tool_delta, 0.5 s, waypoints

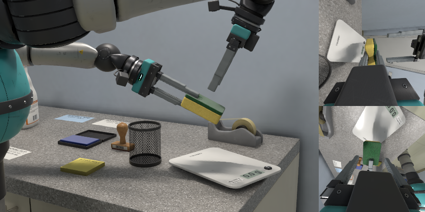R 127 153 956, -42 90 11, -25 0 -97, 80. L 71 197 971, 87 43 -23, 42 -90 -10, 22. Camera 362, 0 21 98, 100 1 0

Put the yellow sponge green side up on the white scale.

R500500539500499500500 L500500500500500500499
